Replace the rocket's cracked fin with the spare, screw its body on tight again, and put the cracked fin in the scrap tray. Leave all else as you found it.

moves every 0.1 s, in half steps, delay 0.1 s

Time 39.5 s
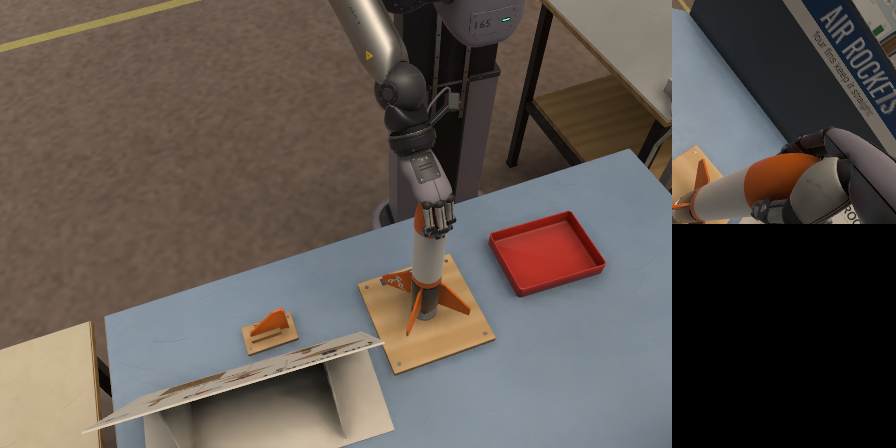C553 R523676382499600500540500408041t512512604i518565606m503566605r490558602e485589457

R499498506502394500500t503532491m500486496
R497498507502382500500
R495498505500370500500
R495498505500362498500
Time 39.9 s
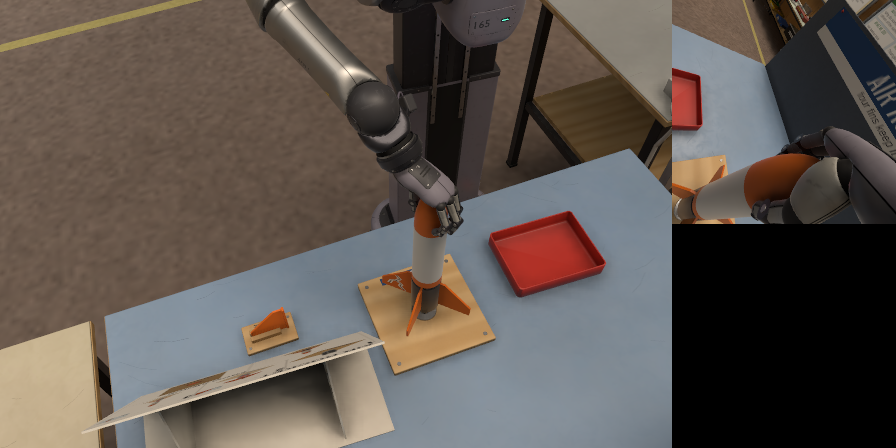C553 R522676382499600501584501446041t512511604i518565606m503566605r490558602e464614455

R497498505500356498500
R497498505500352498500
R496498503500352498500
R498498502500352500500
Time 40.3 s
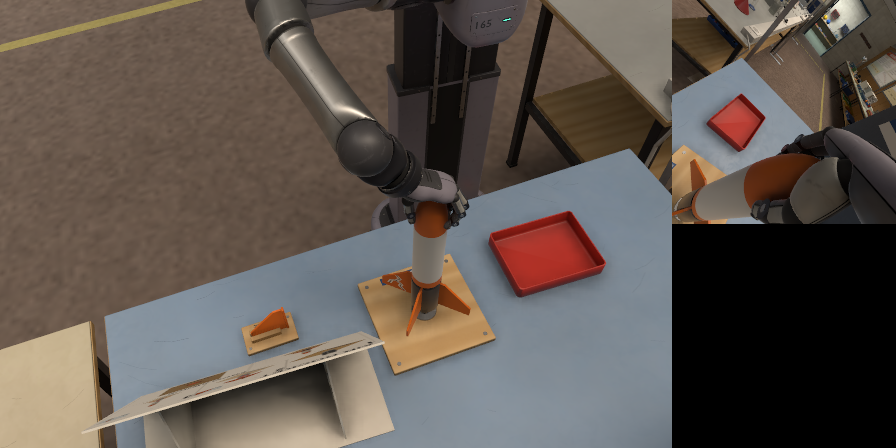C553 R522676383500600500597501522041t512511604i518565606m503566605r490558602e469620443

R498498502500352500500
R498498500500356502500t504533491
R500498500500372502500
R502498502500394502500
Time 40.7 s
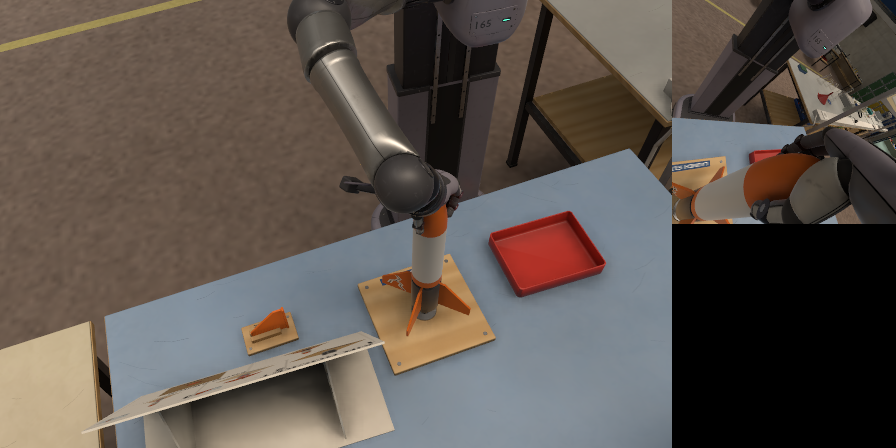C553 R521676382500600499550500586041t513511604i518565606m503565605r490558602e485621430

R504496501500430502500m501487497r500498500
R502494502
R500492502
R500490502r500500499
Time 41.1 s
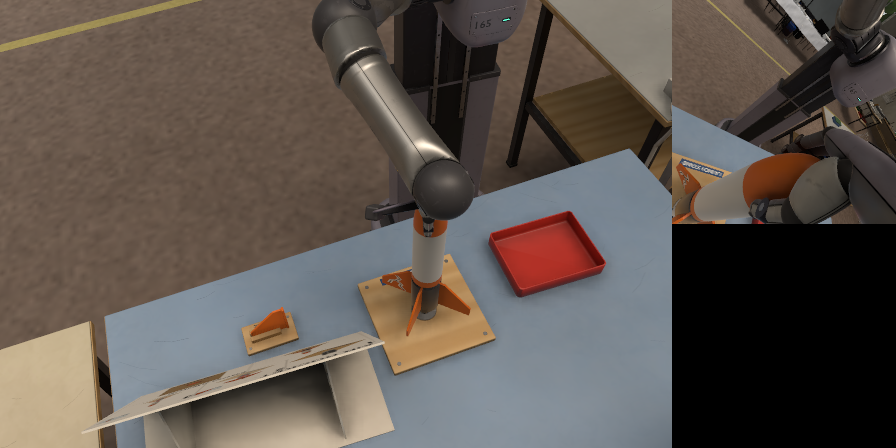C553 R521676382500600500514500599041t514511605i518565606m503565605r489557602e494621426

hold
hold
R503496504500500500500t501533490r501497499
hold
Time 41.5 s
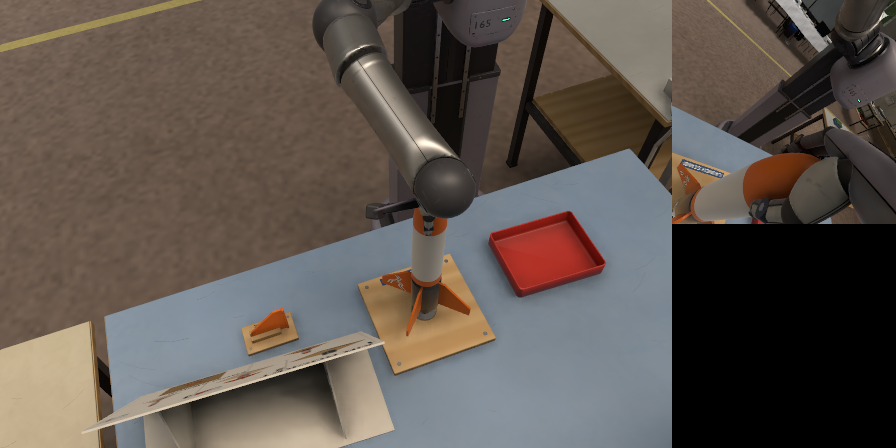C553 R521675382500600500513500599041t514511605i518565606m503565606r489558602e495621426

hold
hold
R506480501500502500500
R516464497500510500500
R552464487500534500500e523500492
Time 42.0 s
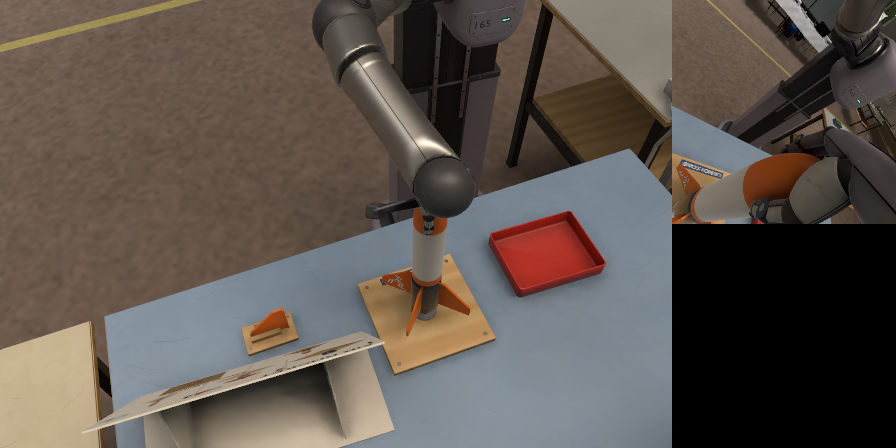C553 R521675382500600500514500599041t513511604i518565606m503565606r490558601e495620426

R591480476500562500500
R626498465500586502500
R643508458500600500500
R651512457500606500500
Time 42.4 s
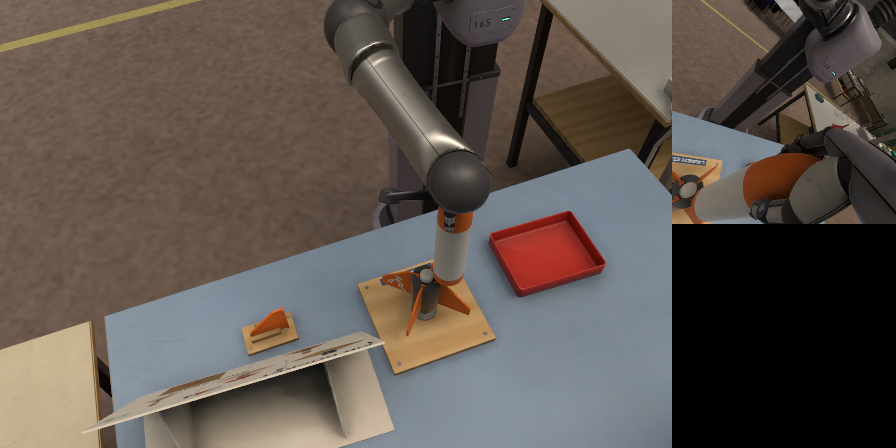C553 R532671379500600500539500592041t513511604i518565606m503565606r490558601e500621424

R651514457500608498500
R647524457500608500500
R637538461500608498500
R616568467500608498500
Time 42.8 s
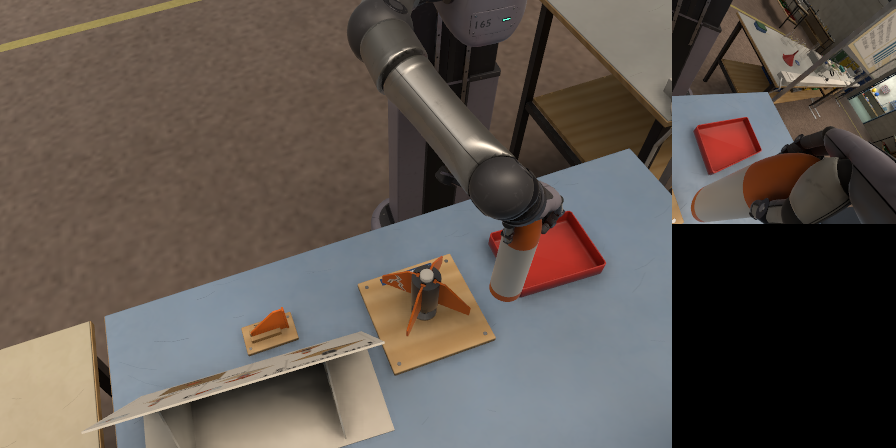C553 R556673371499600501584501554041t513511604i518565606m503565606r490558601e507622422

R589596476500606498500r500498500
R556624486500600498500
R530638495498588498500
R510636500498574498500
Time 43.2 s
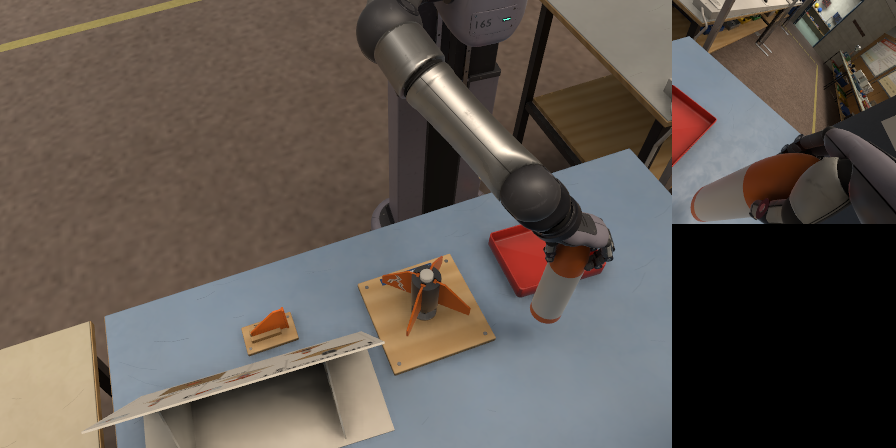C553 R572687366499600502600501499041t513511604i518565606m503565606r490558602e509622421

R502618502498560498500
R500588502498540500500
R500558502498522500500
R501530504
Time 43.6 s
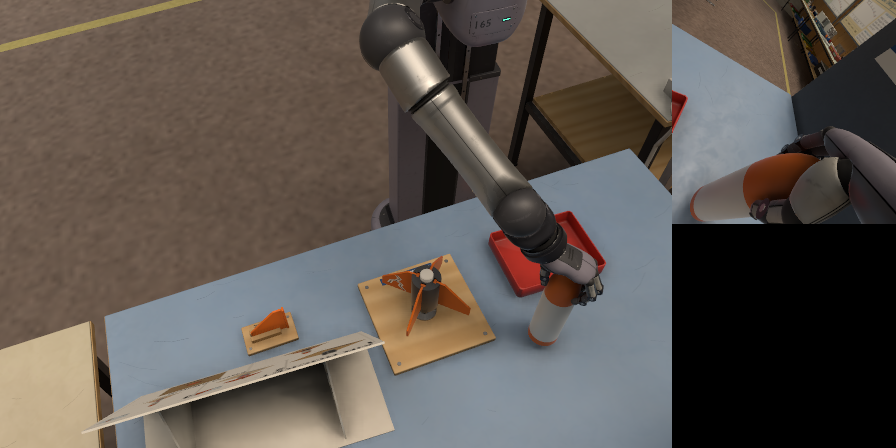C553 R574707366501600501593500463041t513511604i518565606m503565606r490558602e511625420

hold
hold
hold
hold
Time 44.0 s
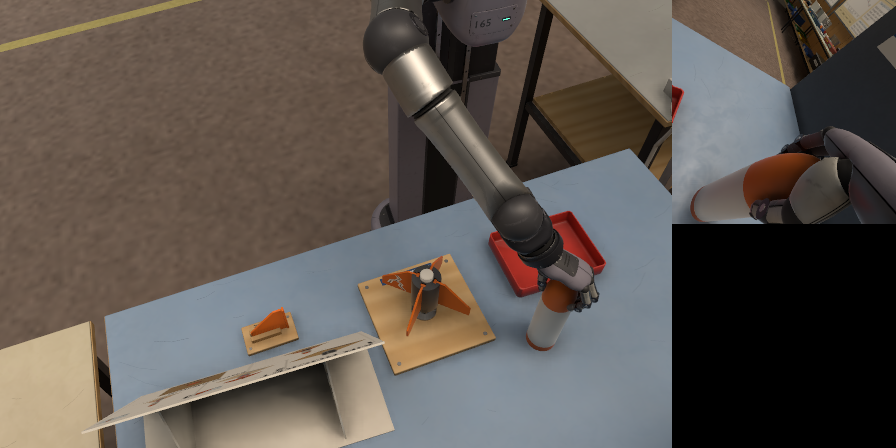C553 R574711366501600501591500459041t513511604i518565606m503565606r490558602e512626420

Rt501525494i499484496m500490497
Rt500509499i499494499m500497499r500499500
Rt500499500i500501500m500501500r500501500
Rt500499500i500503500m500503500r500503500
Rt500498500i500504500m500504500r500504500
Rt500497500i500504500m500504500r500505500
Rt500491500i500510500m500510500r500516500
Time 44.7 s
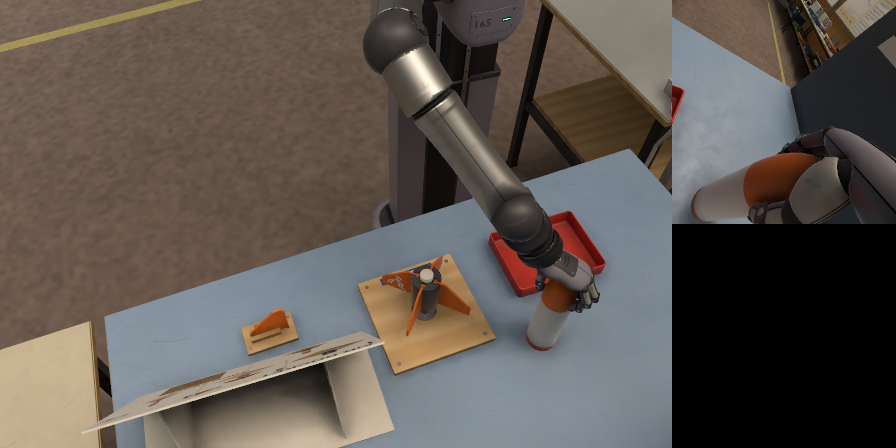C553 R574711366500600501591500459047t513508604i518568605m503568605r490560602e511626420

Rt500494500i500508500m500507500r500513500
Rt500497500i499505500r500511500
hold
R500496502500502500500i499499500
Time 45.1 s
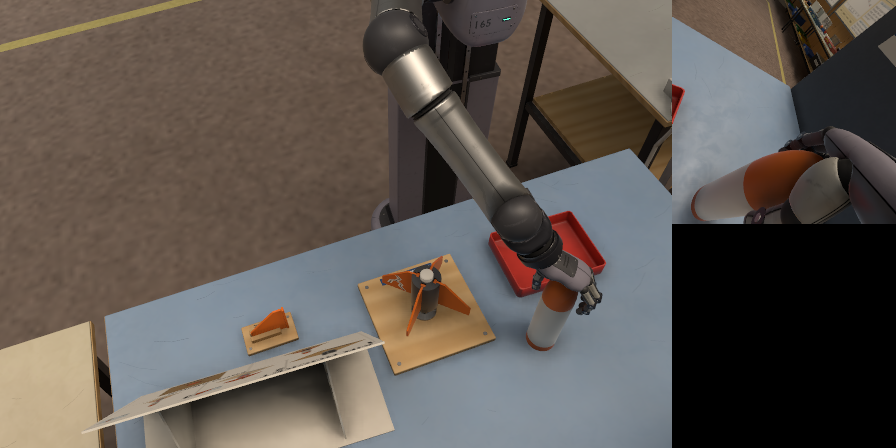C553 R574711366500600501591500459062t513502604i518576606m503576605r490574602e511626420

R500480502500504500500t500501500r500501500
R500458502500508500500
R502422502500512500500
R501394504500518500500
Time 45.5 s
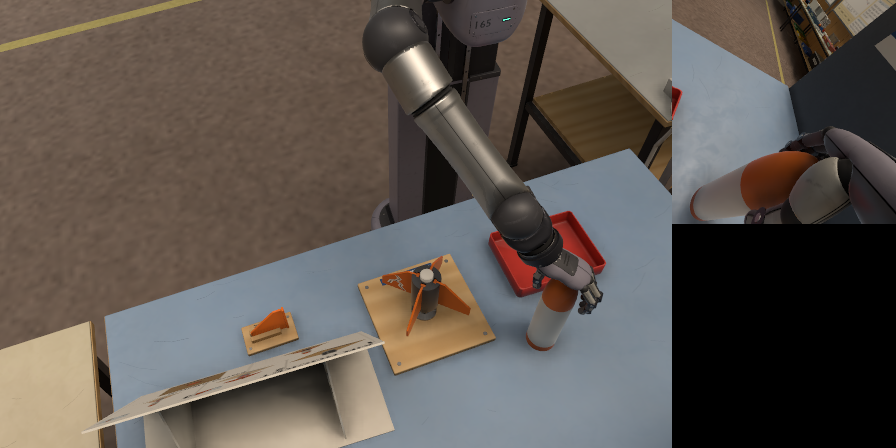C553 R574709366501600501591500458060t513503604i517576606m503576605r489576602e511624420

R488376512500528500500
R469382522500540502500m500499500
R436424540500552502500
R406476555500562502500
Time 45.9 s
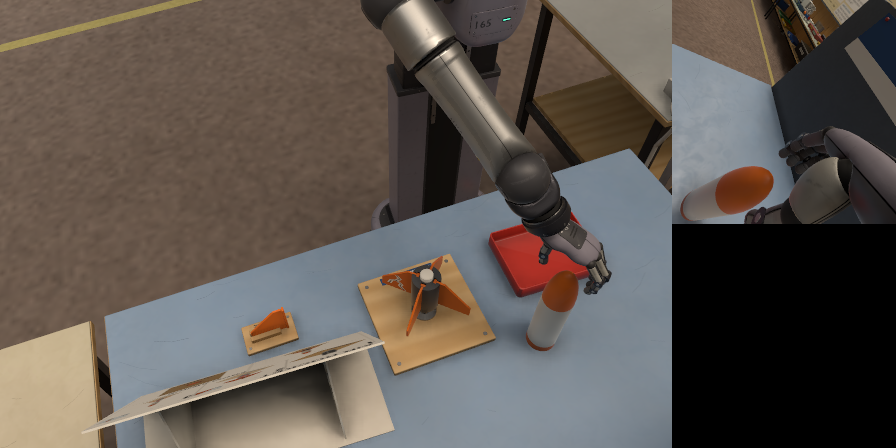C553 R572691367501600501584500446060t513503604i517576606m503576605r489576602e512608427

R384516568500568500500
R375532571500570500500
R371538572500570500500
R372540570500572502500
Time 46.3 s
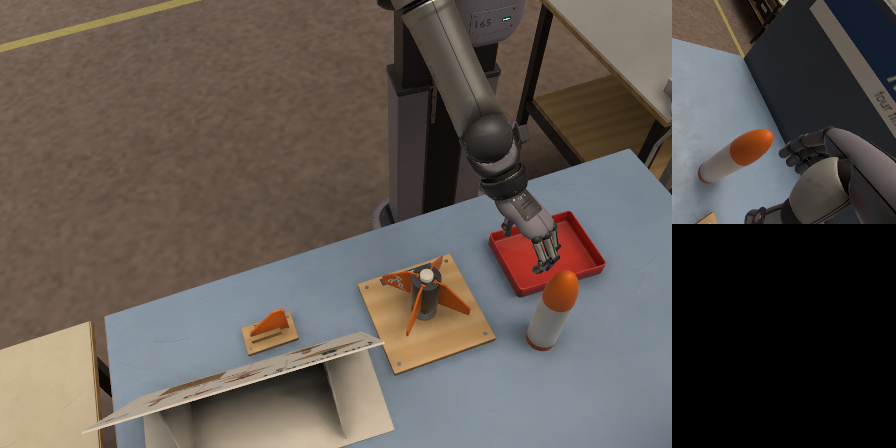C553 R555690376501600500559500419060t513503604i517576606m503575605r489576602e512593437

R371546562500580502500
R371552550501588504500
R375558531501594504500
R384562513501598504500
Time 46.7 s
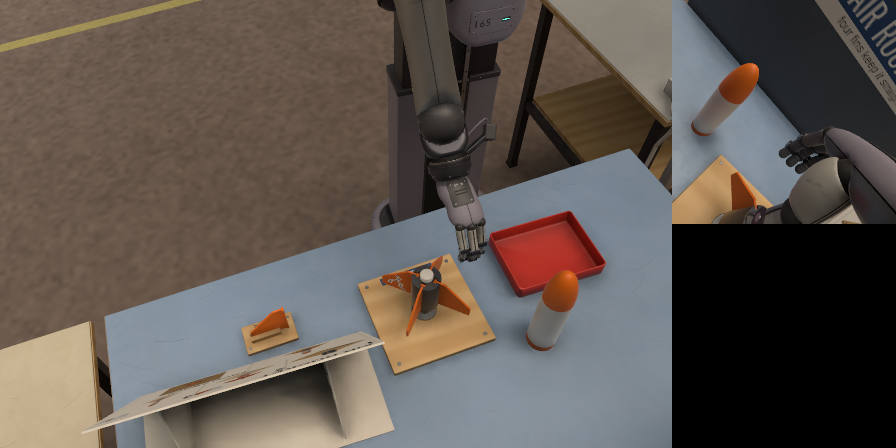C553 R534697387502600500520500402060t513503604i517576606m503575605r489576602e516588442

R398570498500596502500
R413576493500586502500
R444576492500560502500
R471566495
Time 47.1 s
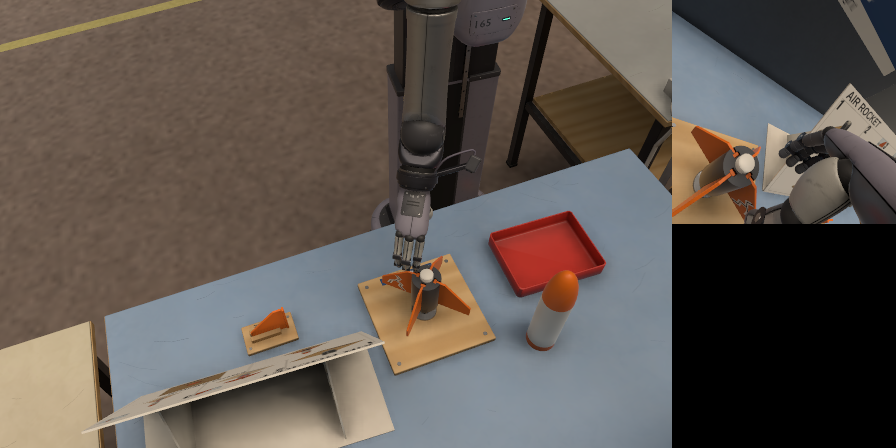C553 R516708388501600500467500406060t513503604i517576606m503575605r489576602e526595436

R492544499
R500522502
hold
hold
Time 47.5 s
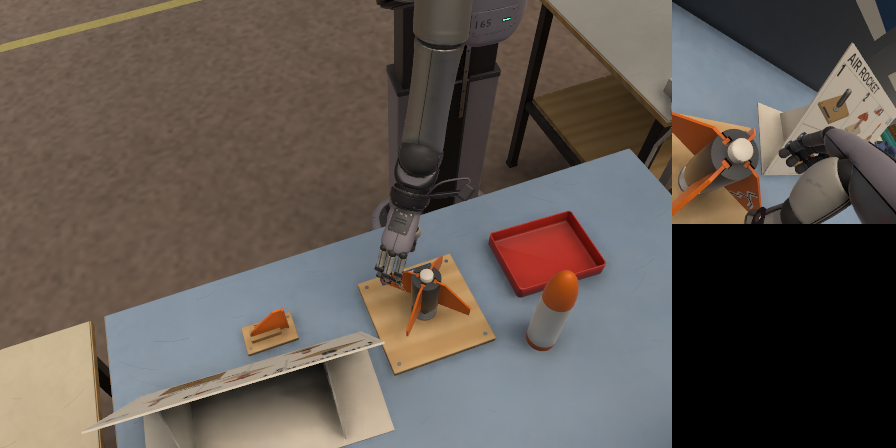C553 R512716387500600500454500411060t513503604i517576606m503575605r489576602e529602431

hold
hold
hold
R502510502t500505500i500497500m500496500r500496500
R502522502t500506500i500496500m500495500r500495500
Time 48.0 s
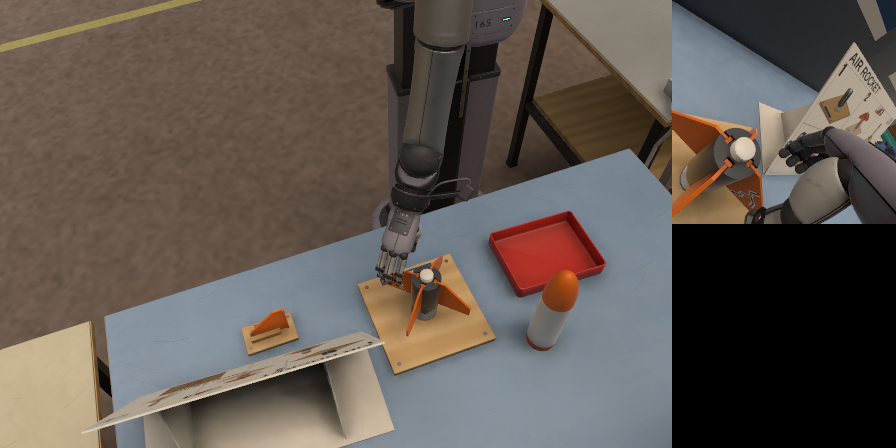C553 R512717387500600500454500411060t513503604i517575606m503575605r489576602e529602430

R502534500m500495500r500495500
R502538500t500505500i500496500m500495500r500495500
R502542502t500505500i500496500m500495500r500495500
R500542502t500505500i500496500m500495500r500495500
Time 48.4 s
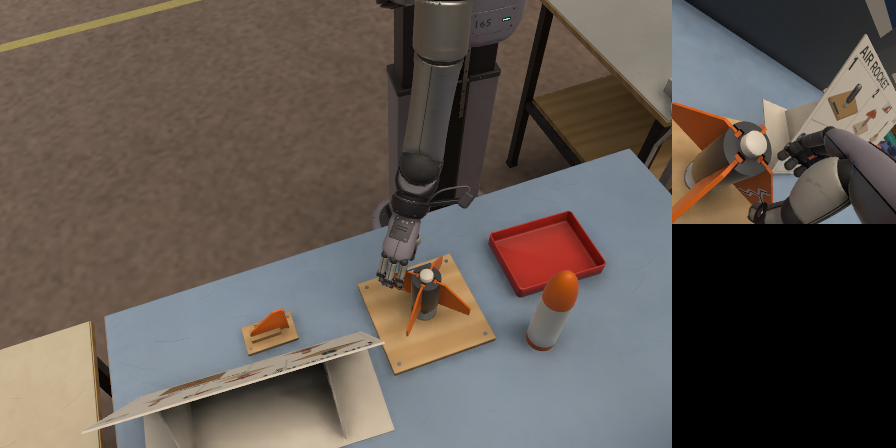C553 R513722387500600500454500411048t513509604i517571606m503569605r490570602e529606428

R500540502t500504500i500496500m500495500r500495500
R500534502t500504500i500495500m500495500r500495500
R502524502t500504500i500495500m500495500r500495500
Rt500504500i500495500m500495500r500495500
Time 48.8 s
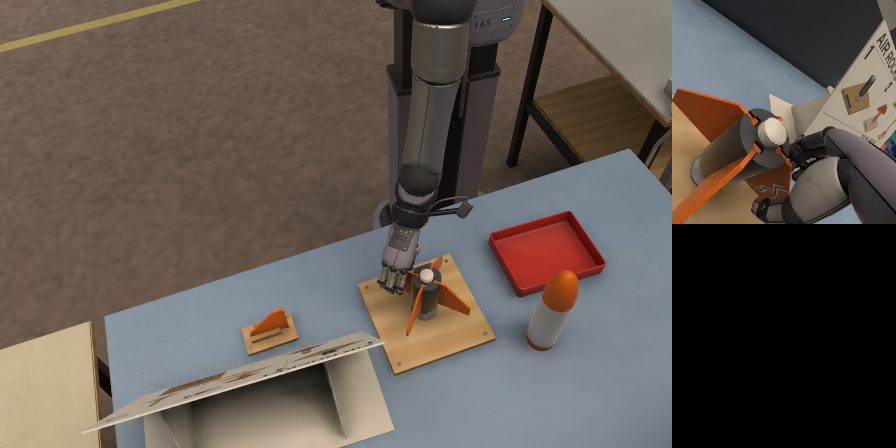C553 R512729387500600500454500411037t513514604i517565606m503563605r490564602e528612425

Rt500504500i500494500m500495500r500495500
Rt500504500i500494500m500495500r500495500
Rt500504500i500494500m500494500r500495500
Rt499504500i500494500m500494500r500495500
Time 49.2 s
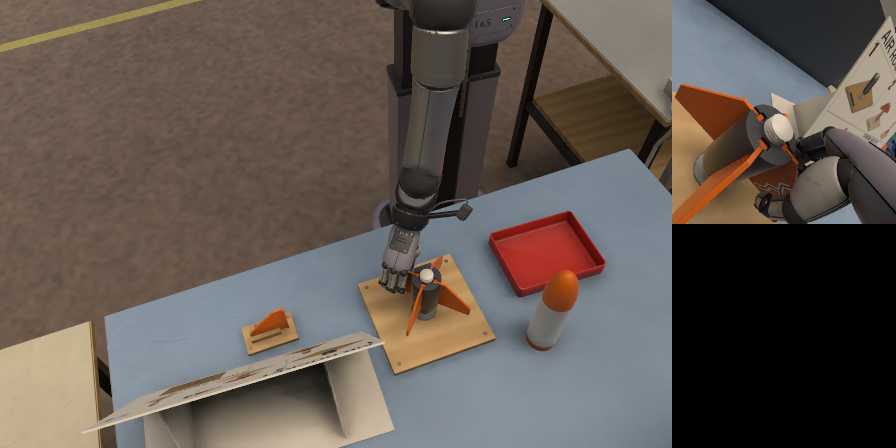C553 R513730387500600500454500411026t513519604i517559606m503557605r490558602e527614424

Rt499504500i500494500m500494500r500495500
Rt500504500i500494500m500494500r500495500
Rt500505500i500494500m500494500r500495500
Rt500505500i500494500m500494500r500495500
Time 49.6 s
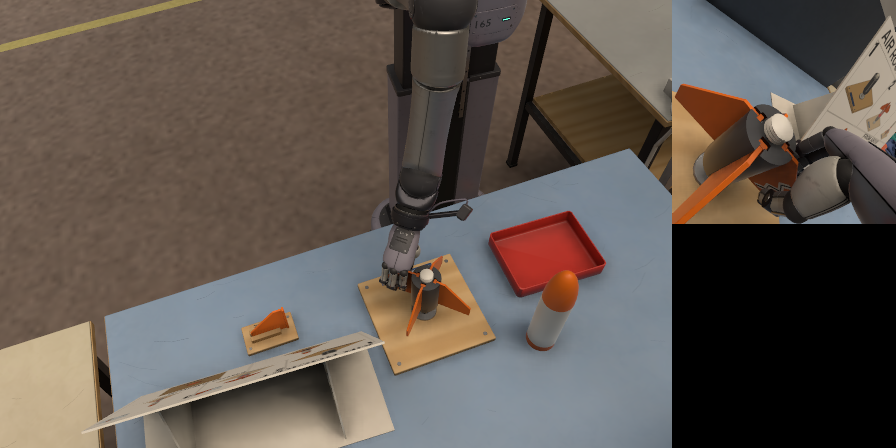C553 R513730387500600500454500411015t513523605i517552606m503550606r490552602e527614424

Rt500505500i500493500m500494500r500495500
Rt500505500i500493500m500495500r500495500
Rt500505500i500494499m500498499r500495500
Rt500505500i500498499r500496500
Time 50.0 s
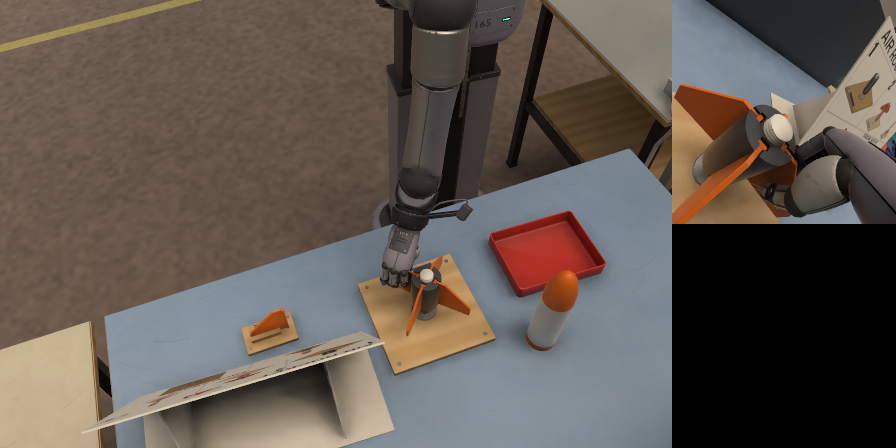C553 R513730387500600500454500411003t513529605i517546606m503544606r490546602e527614424

Rt500505500
Rt500507498i500493498m500497499r500494500
Rt502518492i499486494m501493497
Rt504528485i498479490m501490495r501495498
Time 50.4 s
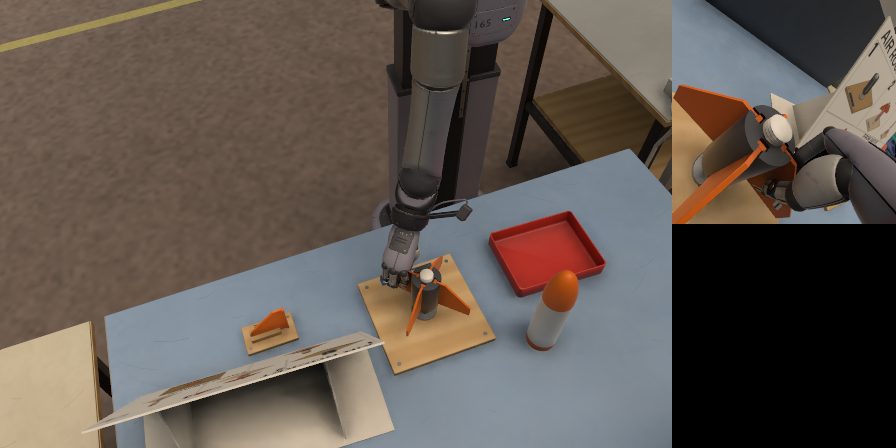C553 R512730387500600500454500411000t513531605i518544606m503544605r489542603e527614424

Rt504530483i498478489m501490495r502493496
Rr502493496
R503488504r501494497
R503472504
R503448504
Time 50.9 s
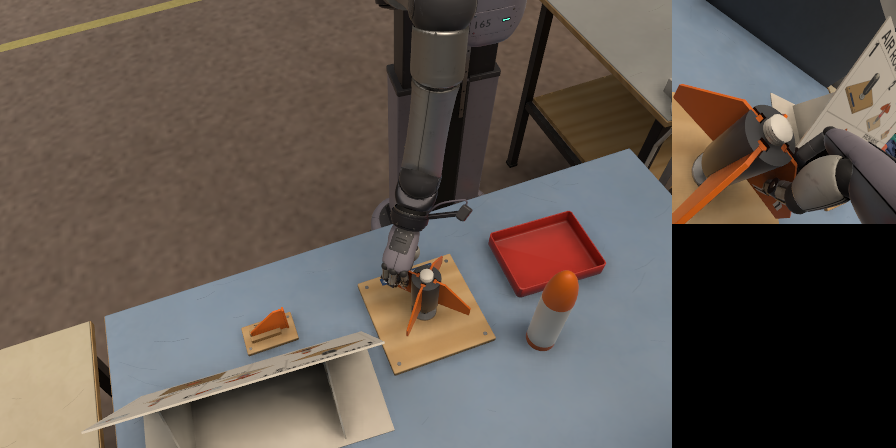C553 R512730387500600500454500411000t513532604i517543606m502542605r489541603e527614424

R503422504
R503408504
R503400504
R503406504
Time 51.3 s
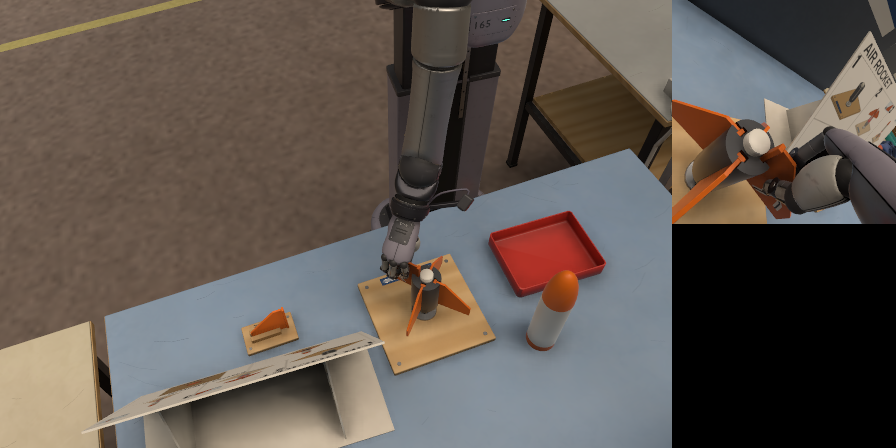C553 R512721387500600500455500411000t513532604i517543606m502542605r489541603e528606428

R503412504
R501434504
R501460504t502530484m502493496
R500490502
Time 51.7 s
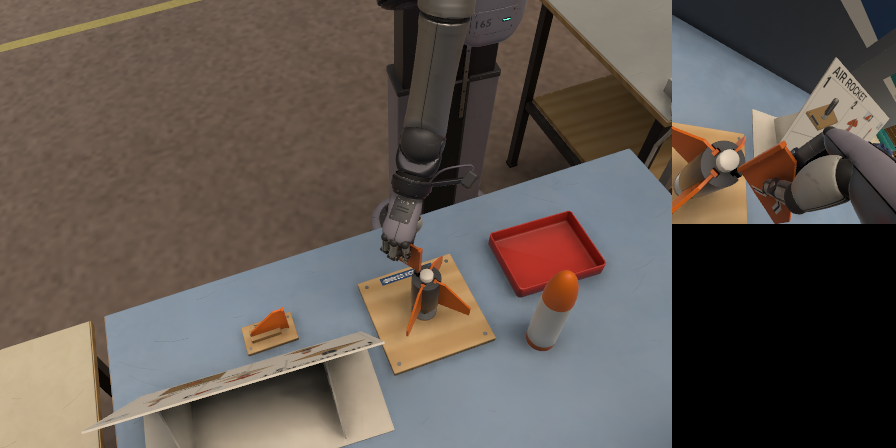C553 R513707387500600500454500411000t514532604i517543606m502541605r489539602e531595437

hold
hold
hold
R509494494496486503500
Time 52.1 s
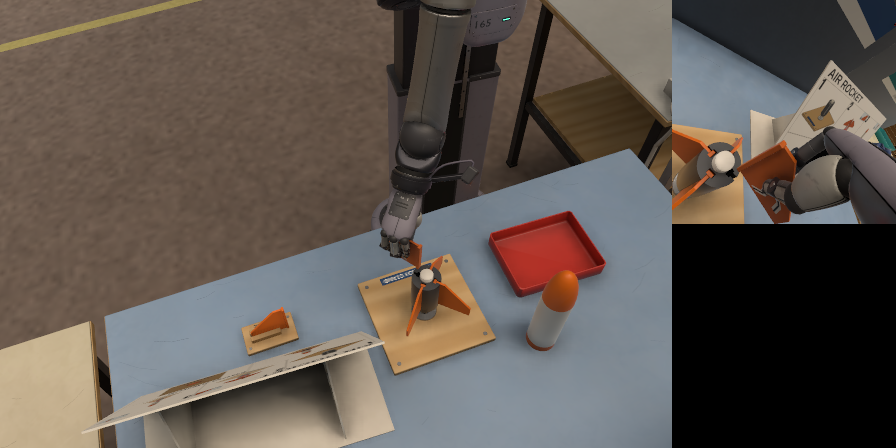C553 R513706387500600500454500411000t514532604i517543606m505541605r489539602e532594437

R516488487491470506500
R526480475485448507500
R535474467479428508500
R547474469473414507500
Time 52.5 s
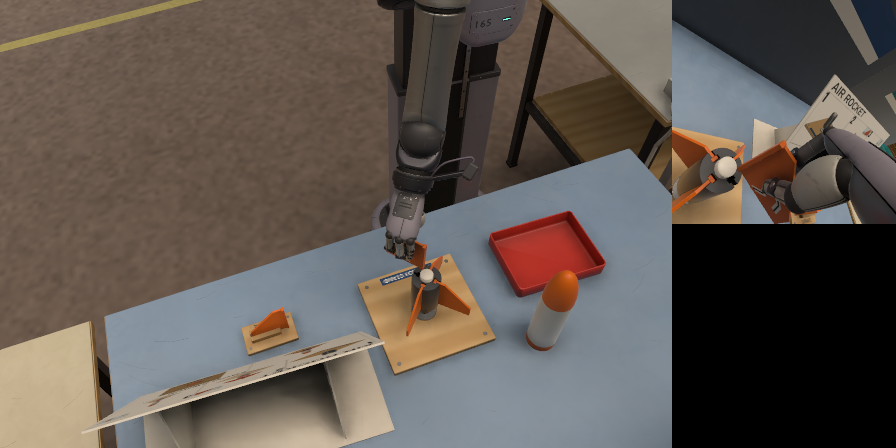C553 R514704385498600496466496406000t514532604i517543606m505541605r489539602e528593437

R563478477470406503500
R584496495467404500500
R604512516469408497500
R618532536473416495500
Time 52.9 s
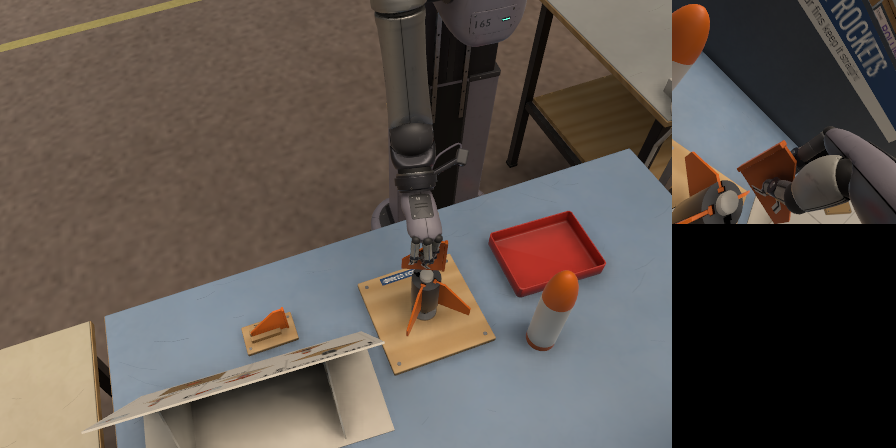C553 R523701380500598481515481403000t514532604i517543606m505541605r489539602e510594437

R625542551478426492500
R626550559482436489500
R623554563484440489500
R621556564486444488500
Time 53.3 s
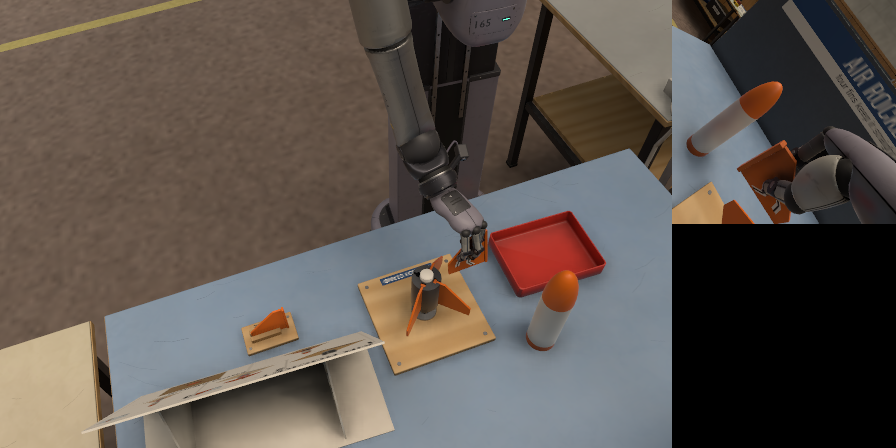C553 R543707386514595471553468422000t514532604i517543606m505541605r489539602e504603431

R621558566486444488500
R623558565488444488500
R621558564487444486500
R615558561489448486500
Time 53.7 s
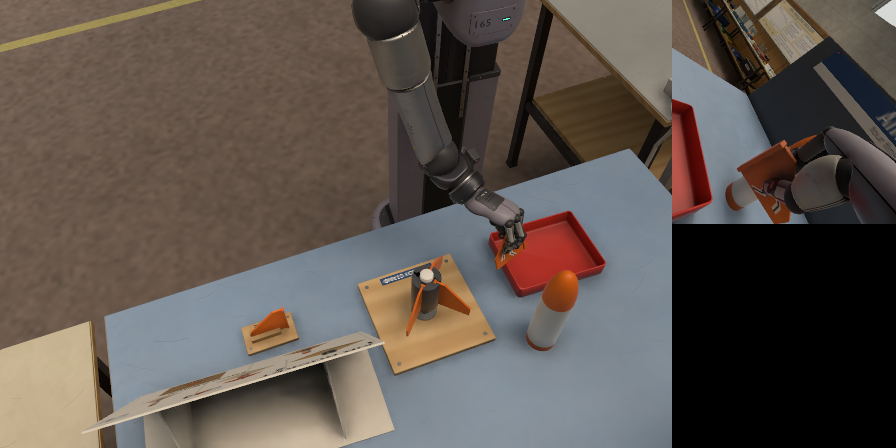C553 R563716396529591470572458445000t514532604i517543606m505541605r489539602e510616423

R603560553492452487500i498478489m498494497r501495498
R574556540496466491500
R543552523
R518536511500492498500t501530484m501496498r502494497
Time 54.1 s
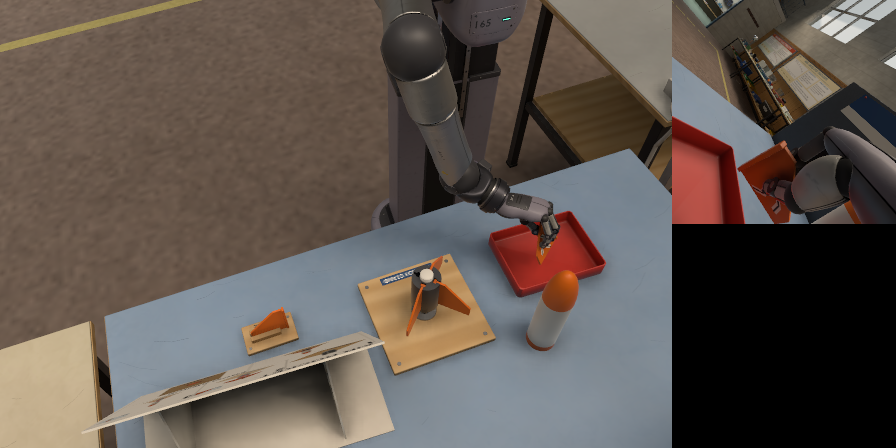C553 R580726404543587475581451469000t514532604i518543606m503541605r489538602e519629419

hold
hold
hold
R500498502
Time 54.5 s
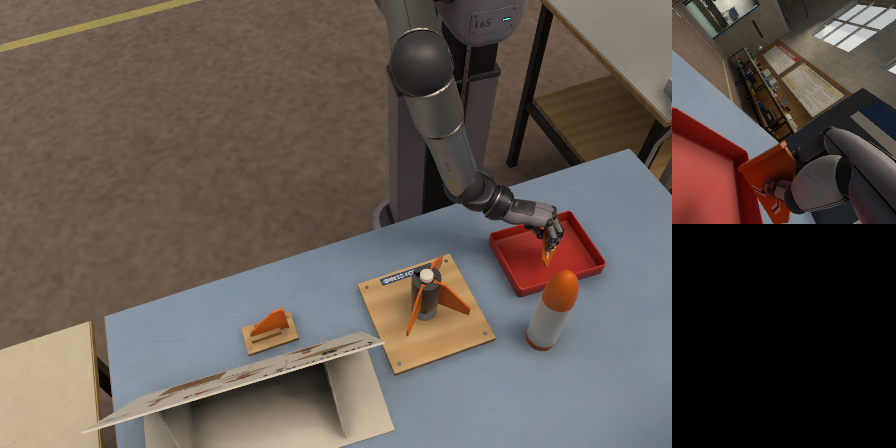C553 R582730405545586476582450472000t514532604i518543606m504541605r489538602e521634418

hold
R500506500
R498522498
R497542496
R498562498
R500564500
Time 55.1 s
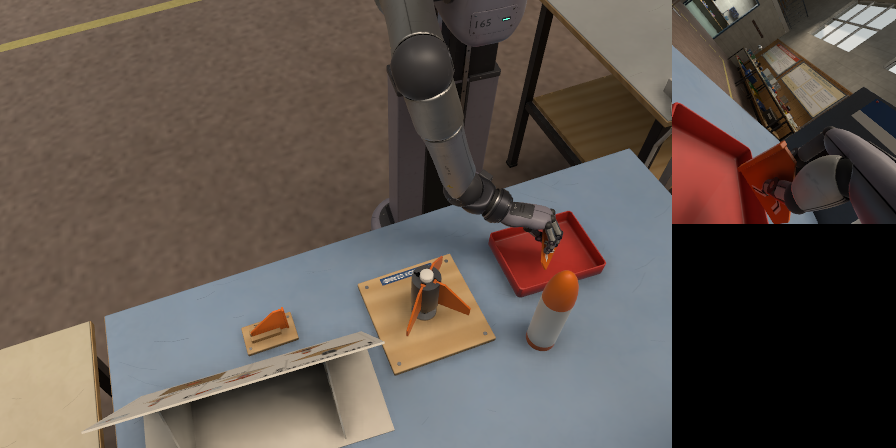C553 R582733405545586476582450471000t514532604i518543606m504541605r489538602e521637418

R500558502
R502538502
R500522502
hold
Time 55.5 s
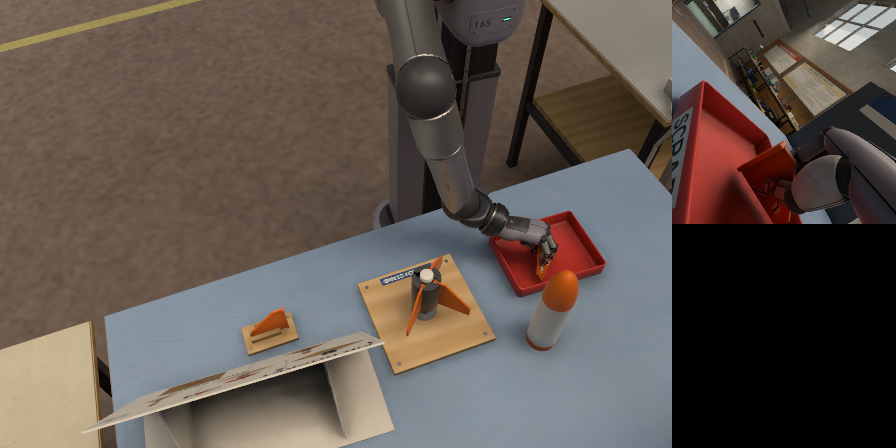C553 R582743405545586477582450472000t514532604i518543606m504541605r489538602e523646418

hold
hold
hold
Rt499516493i499489495m500498499r501497498
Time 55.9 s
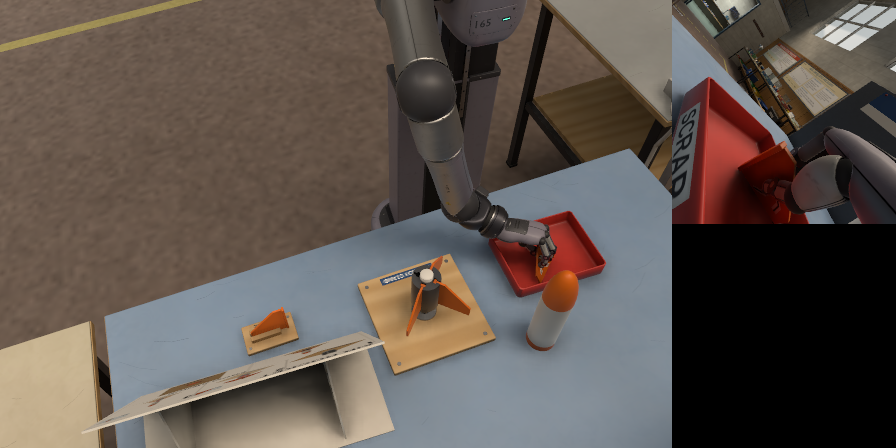C553 R582744405545586476582450472000t514532604i518543606m504541605r489538602e523647418

Rt500499500i500501500m500499500r500499500
Rt500498500i500501500m500501500r500502500
Rt500498500i500502500m500503500r500503500
Rt500498500i500503501m500505500r500503499
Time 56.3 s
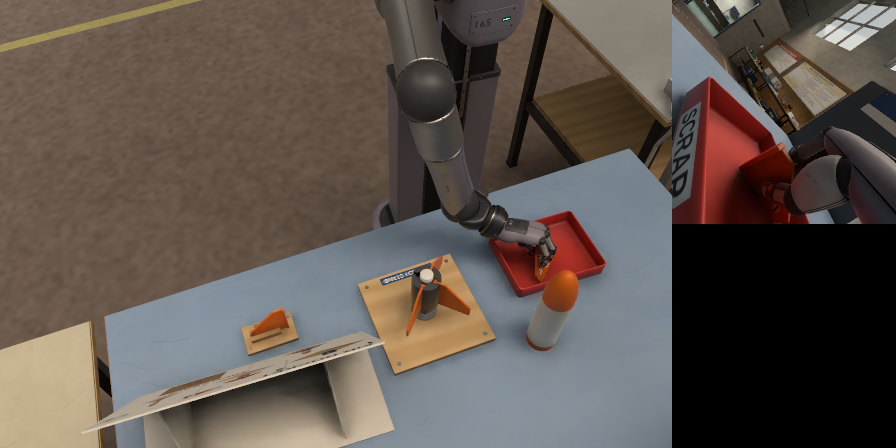C553 R582744405545586476582450472001t514529604i518544606m504542605r489538602e523647418

Rt499493500i500511501m500510500r499512500
R502498502t499485500i499517499m500517500r499520501
Rt499483500i500518499r499523501
Rm500513501r501516500
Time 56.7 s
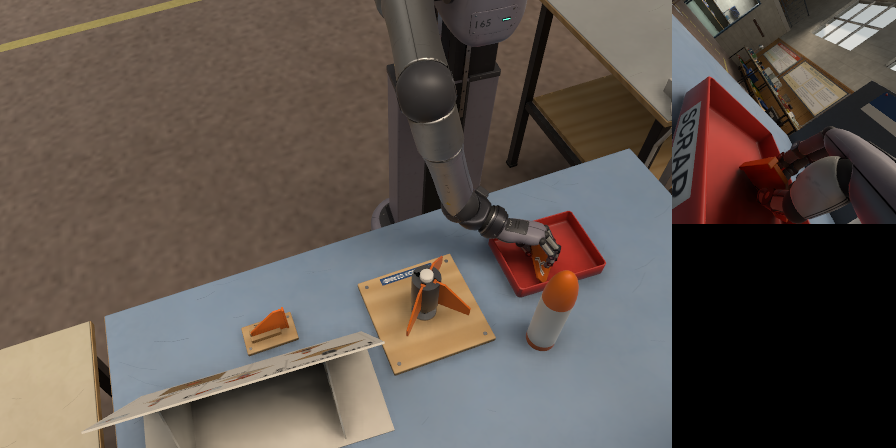C553 R582744405545586476582450471023t513520605i517556606m504555605r488553602e523647418

Rt500494500m500508501r501509499
Rt500498500i500502499m500505500
hold
hold
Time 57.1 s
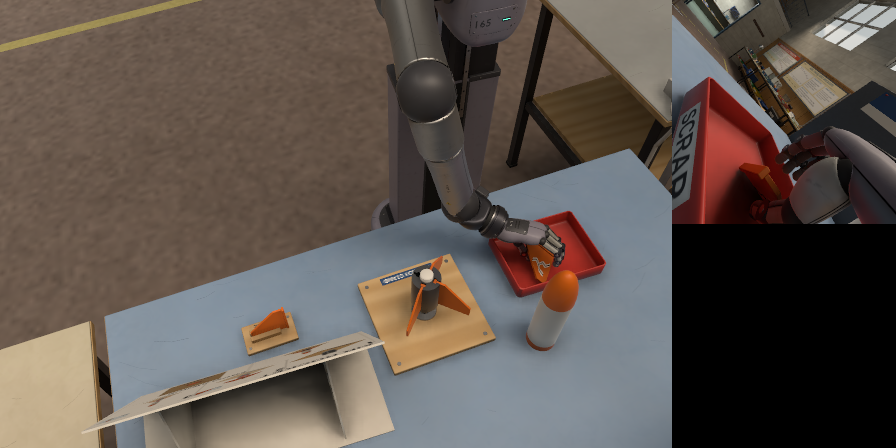C553 R582744405545586476582450471042t513510605i518566605m504565605r489566602e523647418

Rm500501500
R495498505
R482498511
R471498517
R461500521
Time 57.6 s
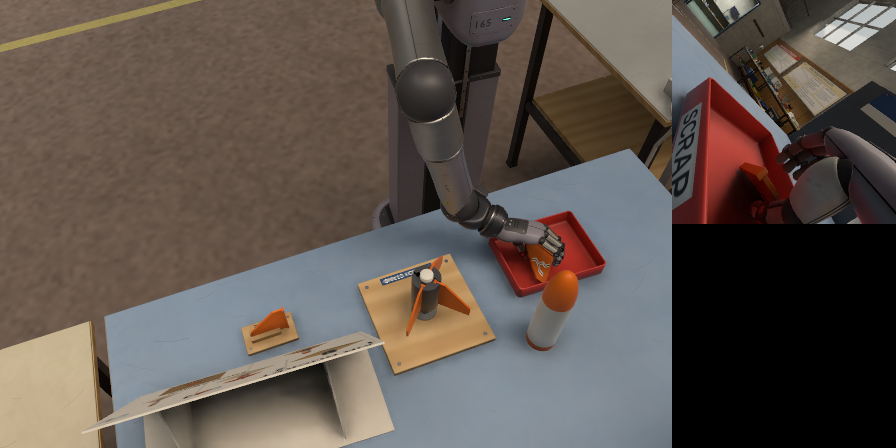C553 R581744405545586476582450471043t513510605i518566605m504566605r489566602e522647418

R463488521
R469466518
R478430512t500501500
R489390508t500503500
